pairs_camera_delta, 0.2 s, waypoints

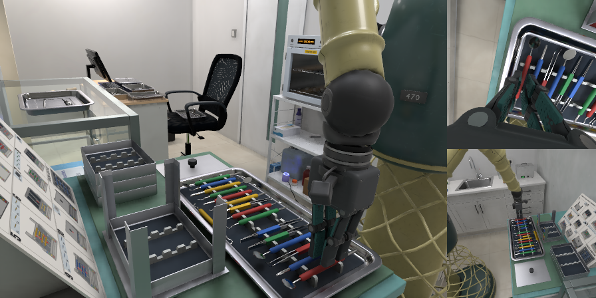R 167 156 482, -4 94 35, -53 -31 79, 12. Camera 375, 3 -94 -35

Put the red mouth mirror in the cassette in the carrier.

position x=-4 y=+9 z=+1 rotation rx=-0.1 ry=+0.0 rz=+0.0
